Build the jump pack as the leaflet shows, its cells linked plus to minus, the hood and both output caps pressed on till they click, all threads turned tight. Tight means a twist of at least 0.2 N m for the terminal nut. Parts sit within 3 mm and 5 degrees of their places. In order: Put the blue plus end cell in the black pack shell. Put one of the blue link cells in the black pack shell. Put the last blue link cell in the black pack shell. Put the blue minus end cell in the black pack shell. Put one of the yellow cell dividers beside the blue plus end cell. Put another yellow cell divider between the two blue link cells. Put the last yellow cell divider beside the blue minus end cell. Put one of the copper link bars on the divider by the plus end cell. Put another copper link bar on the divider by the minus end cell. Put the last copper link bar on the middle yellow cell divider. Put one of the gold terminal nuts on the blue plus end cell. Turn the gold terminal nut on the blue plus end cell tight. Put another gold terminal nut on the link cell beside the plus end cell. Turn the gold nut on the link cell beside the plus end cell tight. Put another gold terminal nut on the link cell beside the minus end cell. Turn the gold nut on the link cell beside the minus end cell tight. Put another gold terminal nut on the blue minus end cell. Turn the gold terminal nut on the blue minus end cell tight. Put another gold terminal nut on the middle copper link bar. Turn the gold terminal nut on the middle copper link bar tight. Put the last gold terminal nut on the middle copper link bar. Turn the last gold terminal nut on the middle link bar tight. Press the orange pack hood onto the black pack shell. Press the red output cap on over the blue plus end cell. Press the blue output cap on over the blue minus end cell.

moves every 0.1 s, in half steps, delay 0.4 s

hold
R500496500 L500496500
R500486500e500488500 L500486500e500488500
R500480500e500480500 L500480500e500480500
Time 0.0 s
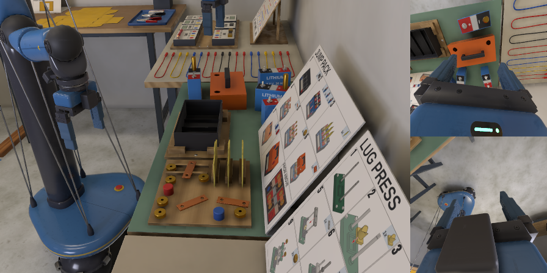C530 R419613449500600500461500408094e366563509 L500583568500600500539500592094e434549607

R500486500e500484500 L498486501e498484501
R498496501
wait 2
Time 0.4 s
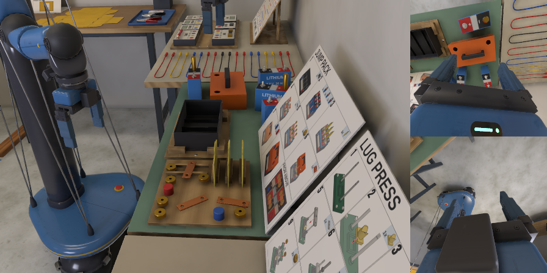C530 R419611449500600500461500408094e366562509 L500581568500600500539500592094e434548607

hold
B501499500
B504497500
B509493500
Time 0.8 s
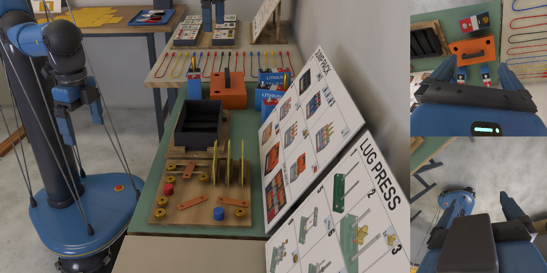C530 R418610449500600500461500408094e366560509 L499580569500600500539500592094e434546607

B513490500
B517487500
B520484500
B524481500
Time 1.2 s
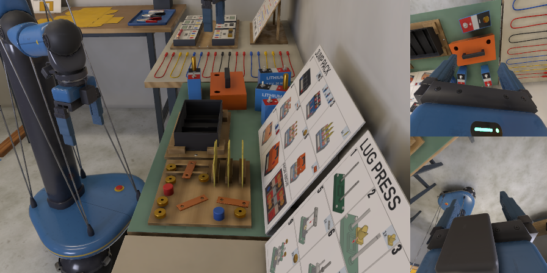C530 R419609448500600500461500408094e367560508 L500580568500600500539500592094e435546607

B526480500
B529478500
B530476500
B532475501
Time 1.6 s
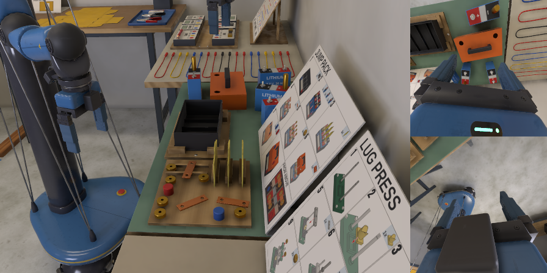C530 R424610439500600500461500408094e371560500 L505580559500600500539500592094e439546599

B533475501
B533475500
B532475500
B531475500
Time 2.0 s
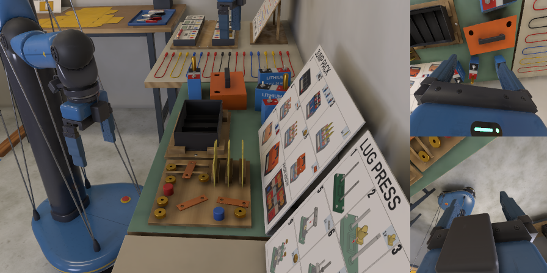C530 R431609427500600500461500408094e379560486 L512580546500600500539500592094e447546585

B530477500
B528478500
B525480500
B522482500
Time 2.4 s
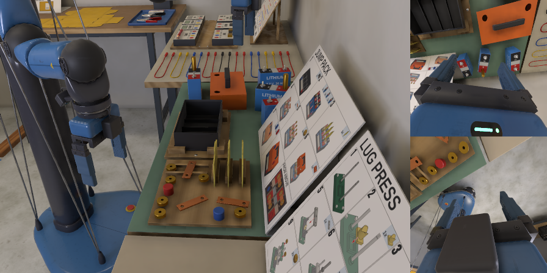C530 R441610409500600500461500408094e388560471 L522580528500600500539500592094e456546569

B519485500
B516488500
B512492500
B507495500
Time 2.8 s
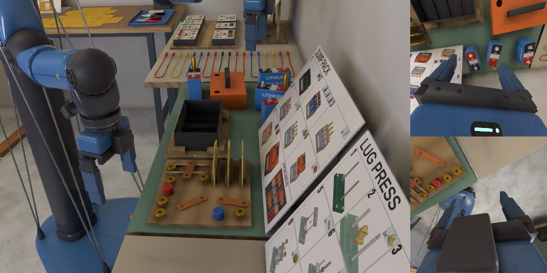C530 R449610395500600500461500408094e395560457 L529580515500600500539500592094e463546555

hold
hold
hold
hold
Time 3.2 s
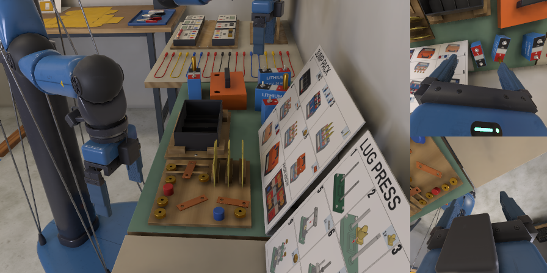C530 R453610388500600500461500408094e400560449 L533580508500600500539500592094e468546548

hold
hold
hold
hold
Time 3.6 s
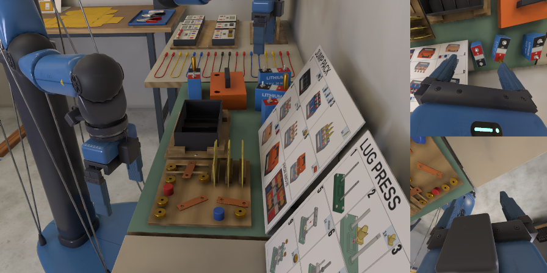C530 R452609389500600500461500408094e400560448 L533579509500600500539500592094e468546547

hold
L503504508499486498500
L509514516498470497500
L513524525500452500500
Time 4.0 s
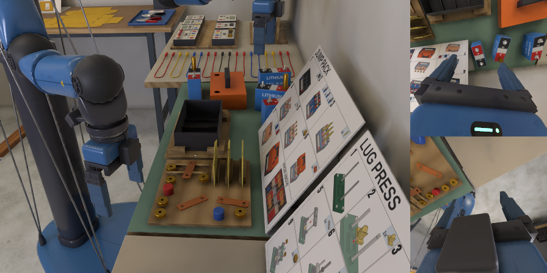C530 R453610388500600500461500408094e400560448 L534580508500600500539500592094e468546547

L519532533501434502500
L522536538501424502500
L522536541500422500500
L521536539500422500500
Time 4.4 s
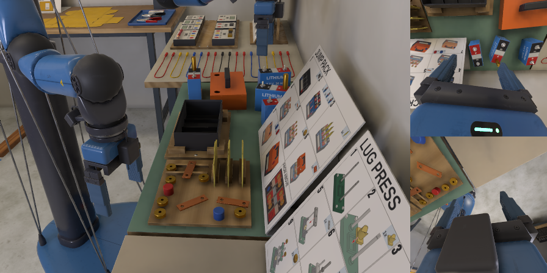C530 R452610388500600500461500408094e400560448 L535582511501600499524500597094e468547548

L521538539500422500500
L521536539499422498500
L521536539499422498500
L520534538500428500500
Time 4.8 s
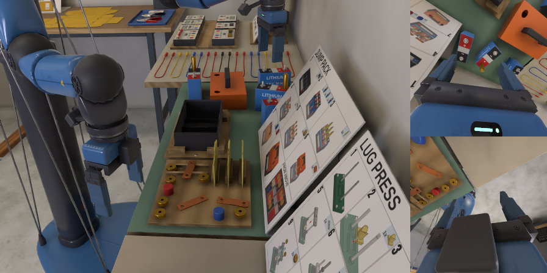C530 R453610388500600500461500408094e400560448 L539590519500600500468500595094e469548552

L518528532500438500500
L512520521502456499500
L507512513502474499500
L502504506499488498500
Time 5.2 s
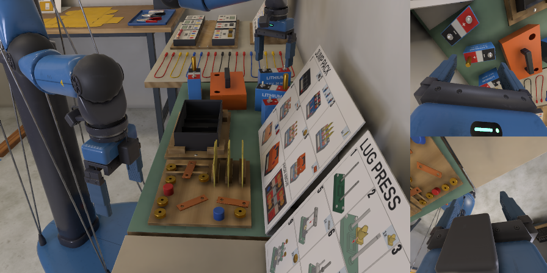C530 R452610388500600500461500408094e400560448 L544598527500600500420500560094e470548556

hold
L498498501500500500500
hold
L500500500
